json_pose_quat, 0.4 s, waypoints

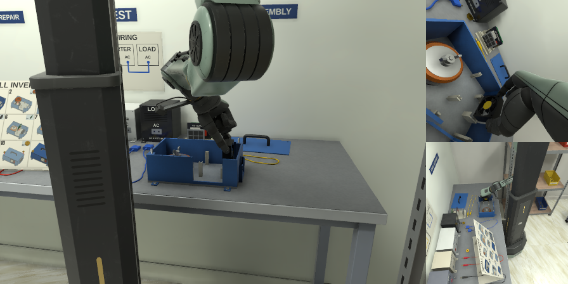R 209 217 101, 44 -24 -87, 44 90 -3, 35, tips 19 19 148, 19 93 150, 8 54 75, -14 52 67. Base. Camera -46 -611 381, 24 92 -30, 97 -25 0
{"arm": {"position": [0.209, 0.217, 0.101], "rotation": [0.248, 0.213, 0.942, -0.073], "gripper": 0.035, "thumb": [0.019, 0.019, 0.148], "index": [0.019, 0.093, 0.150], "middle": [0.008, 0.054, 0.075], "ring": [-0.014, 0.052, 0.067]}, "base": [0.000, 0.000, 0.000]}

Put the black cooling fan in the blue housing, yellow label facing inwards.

{"arm": {"position": [0.209, 0.216, 0.092], "rotation": [0.247, 0.213, 0.943, -0.072], "gripper": 0.020, "thumb": [0.020, 0.045, 0.144], "index": [0.023, 0.068, 0.145], "middle": [0.008, 0.053, 0.076]}}
